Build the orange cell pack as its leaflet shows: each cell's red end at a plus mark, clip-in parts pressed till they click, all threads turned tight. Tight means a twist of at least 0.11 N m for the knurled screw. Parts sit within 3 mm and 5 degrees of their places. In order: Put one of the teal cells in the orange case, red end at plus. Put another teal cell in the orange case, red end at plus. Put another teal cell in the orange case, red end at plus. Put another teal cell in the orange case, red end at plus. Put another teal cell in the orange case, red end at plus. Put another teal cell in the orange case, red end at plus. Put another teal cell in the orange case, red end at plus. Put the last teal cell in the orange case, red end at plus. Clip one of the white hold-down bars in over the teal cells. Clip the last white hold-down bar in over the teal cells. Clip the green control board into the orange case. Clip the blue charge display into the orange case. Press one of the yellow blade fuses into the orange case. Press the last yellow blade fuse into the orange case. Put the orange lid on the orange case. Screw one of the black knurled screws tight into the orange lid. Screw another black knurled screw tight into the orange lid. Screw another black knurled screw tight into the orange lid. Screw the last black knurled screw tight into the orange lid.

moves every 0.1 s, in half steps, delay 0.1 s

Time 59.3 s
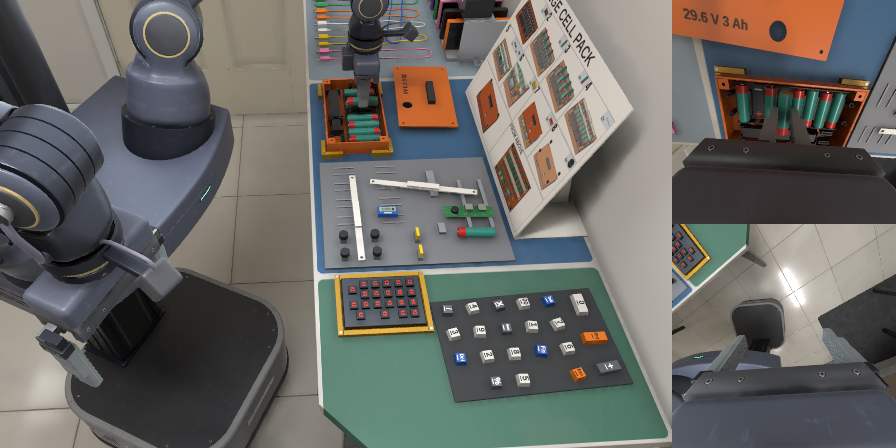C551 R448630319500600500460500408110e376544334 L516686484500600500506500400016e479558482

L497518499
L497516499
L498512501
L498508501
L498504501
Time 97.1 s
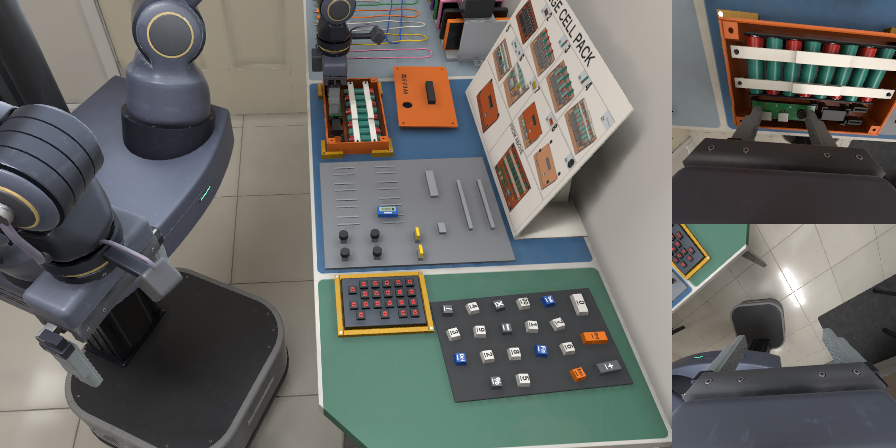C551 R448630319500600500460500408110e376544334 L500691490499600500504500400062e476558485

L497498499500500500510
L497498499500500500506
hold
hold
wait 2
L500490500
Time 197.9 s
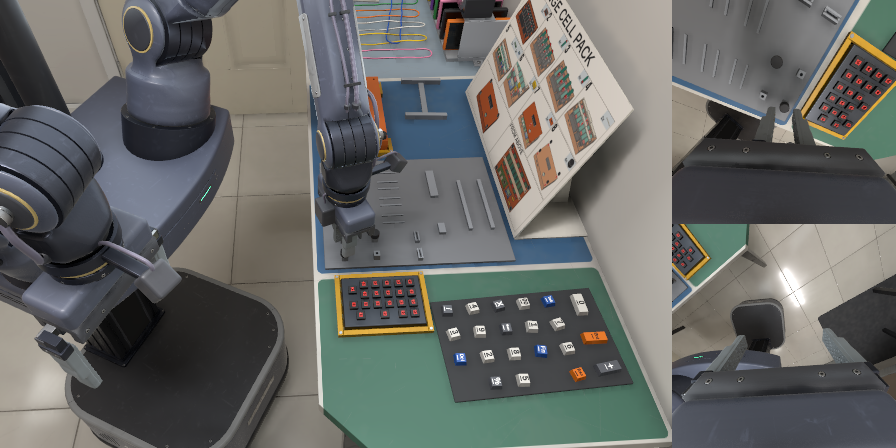C551 R448630319500600500460500408110e375545334 L505686388500600499541500409024e491564434

L503522501e515516490
L503524501502500499500e515518490
L501518502e509512492
Le503506493
hold
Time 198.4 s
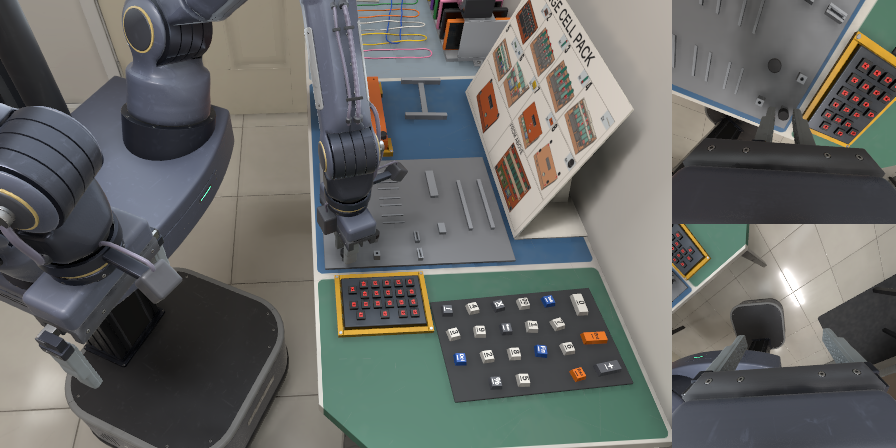C551 R448630319500600500460500408110e375544334 L506691388500600500541500409024e494568432

L498500501
L498500501
L498498501500500500476
hold
hold
hold
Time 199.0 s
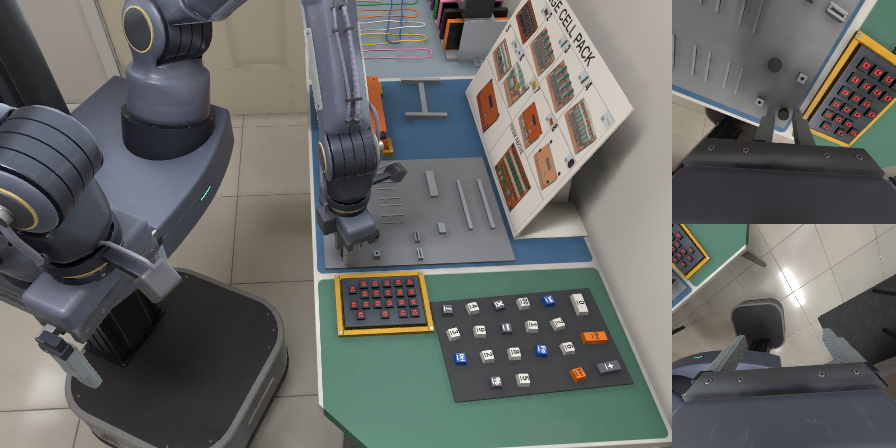C551 R448630319500600500460500408110e375544334 L505691388500600500541500409024e493568431

hold
hold
L498496501
L498482501
L500464507500494500500
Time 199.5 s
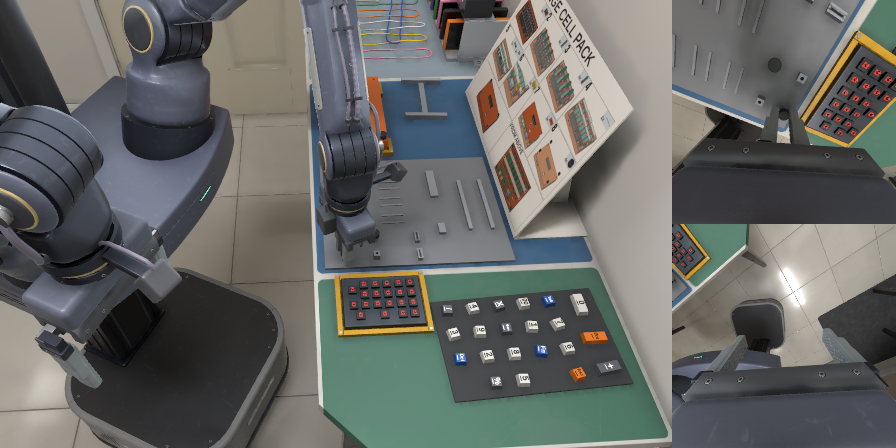C551 R448630319500600500460500408110e375544334 L505690388500600500541500409014e493567431

L502448532500468500500
L507442562500438500500
L512462595500418500500
L516486619498410501500
L518496629500408500500
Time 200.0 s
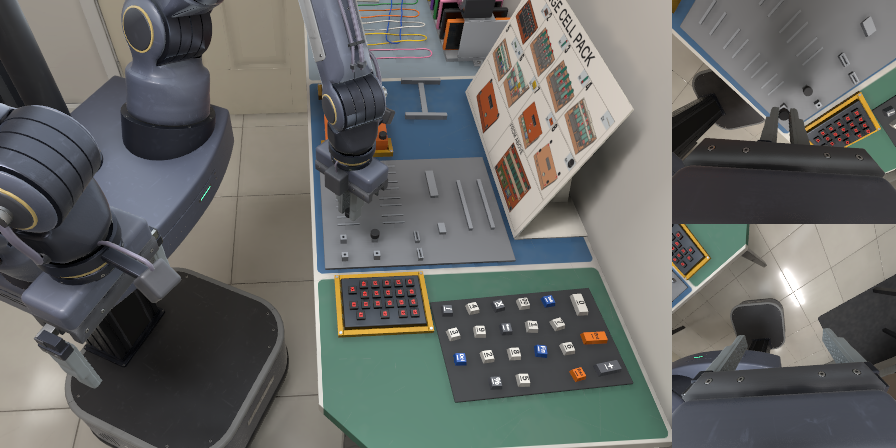C551 R448630319500600500460500408110e375544334 L507679400500600500574500433014e486557442

L517498632500408500500e477482560
L515498629500408500500e478486558
L516498630500406500500e479490552
L517498632503404501500e481492548
L517498632503406501500
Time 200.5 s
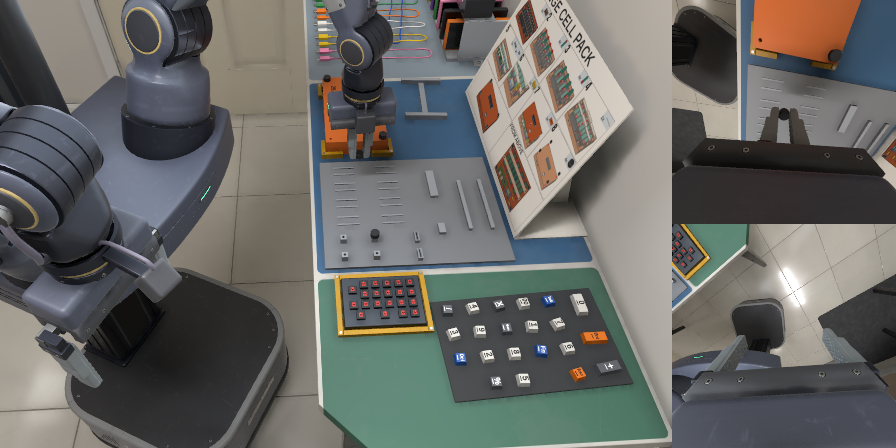C551 R448630319500600500460500408110e376544334 L513678439500600499597500523014e479552459

L516498630500406500500
L517498632500406500500
L517498632502406499500
L517496632502406499500
L517496628500408500500
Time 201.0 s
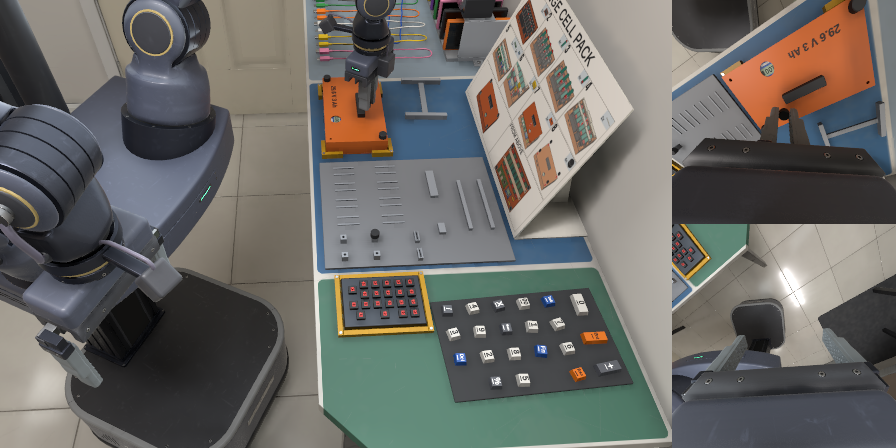C551 R448630319500600500460500408110e376544334 L518678475500600499542500591014e476553469

L517498628501410502500
L516498616503418501500e522522526
L513500597502430499500e524522518
L505508554502460499500e524520504
L499516517e521514496
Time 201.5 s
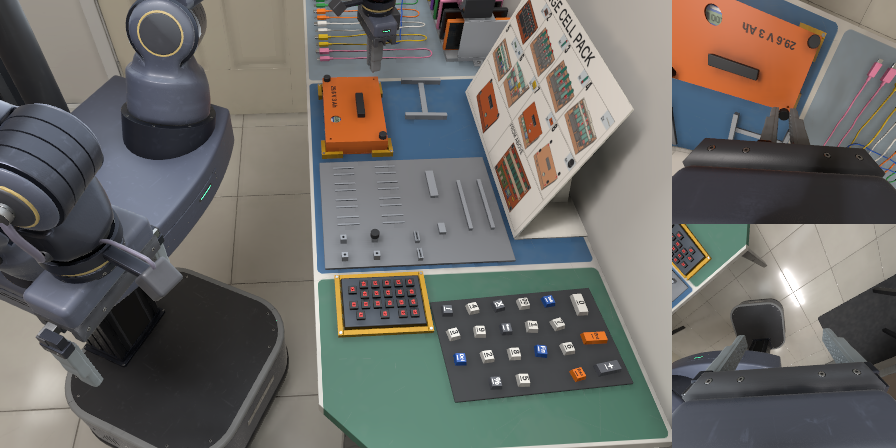C551 R448630319500600500460500408110e376544334 L522678505500600500469500595014e482558476

Le511508495
L499502498
hold
hold
hold
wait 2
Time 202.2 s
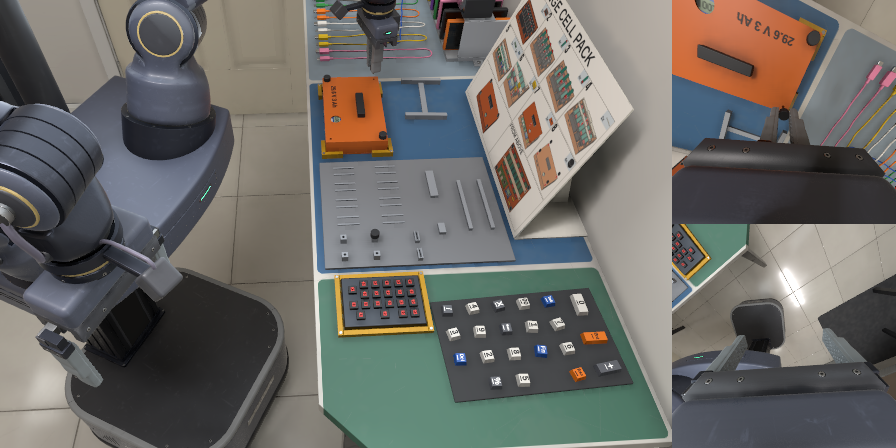C551 R448630319500600500460500408110e376544334 L522680506500600500468500595014e484560475

L500508500
L502516499
L500516500
L498510501499500498500
L498508501
